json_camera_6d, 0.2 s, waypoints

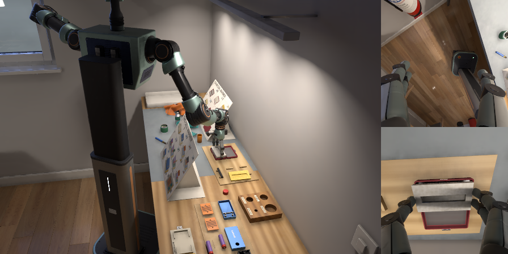R 168 136 1859, -1 87 49, -23 -47 85, 107, tips 0 -65 146, 12 59 146, -12 59 146. L -578 -326 1987, -1 87 48, 93 18 -31, 126, tips 0 75 145, 12 -74 147, -12 -74 147. Base. Camera 1061, 1 -87 -49
{"right": {"position": [0.168, 0.136, 1.859], "rotation": [-0.973, 0.103, -0.207, -0.231, -0.474, 0.850], "gripper": 0.107, "thumb": [0.000, -0.065, 0.146], "index": [0.012, 0.059, 0.146], "middle": [-0.012, 0.059, 0.146]}, "left": {"position": [-0.578, -0.326, 1.987], "rotation": [0.360, -0.448, 0.818, 0.933, 0.183, -0.311], "gripper": 0.126, "thumb": [0.000, 0.075, 0.145], "index": [0.012, -0.074, 0.147], "middle": [-0.012, -0.074, 0.147]}, "base": [0.000, 0.000, 0.000]}

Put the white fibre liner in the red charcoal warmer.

{"right": {"position": [0.168, 0.137, 1.862], "rotation": [-0.973, 0.096, -0.211, -0.231, -0.473, 0.850], "gripper": 0.092, "thumb": [0.000, -0.052, 0.147], "index": [0.012, 0.049, 0.147], "middle": [-0.012, 0.049, 0.147]}, "left": {"position": [-0.579, -0.325, 1.987], "rotation": [0.360, -0.449, 0.818, 0.933, 0.183, -0.310], "gripper": 0.126, "thumb": [0.000, 0.075, 0.145], "index": [0.012, -0.074, 0.147], "middle": [-0.012, -0.074, 0.147]}, "base": [0.000, 0.000, 0.000]}
